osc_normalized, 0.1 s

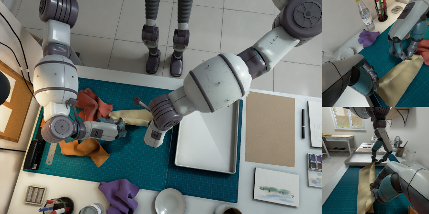R 729 -120 84, -46 17 -87, 29 96 4, 0, tips 22 51 151, 30 70 154, 6 69 153. L 729 43 109, -45 5 -89, -88 16 46, 0, tips 22 -50 152, 30 -68 154, 6 -66 153. Base. Camera 924 78 1038, -29 -3 -96, -14 99 1

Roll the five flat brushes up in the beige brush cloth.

[0.000, 0.000, 0.000, 0.000, 0.000, 0.000, 1.00, 0.000, 0.000, 0.000, 0.000, 0.000, 0.000, 0.000, 0.000, 0.000, 0.000, 0.000, 0.000, 0.000, 0.000, 0.000, 1.00, 0.000, 0.000, 0.000, 0.000, 0.000, 0.000, 0.000, 0.000, 0.000, 0.000, 0.000, 0.000]
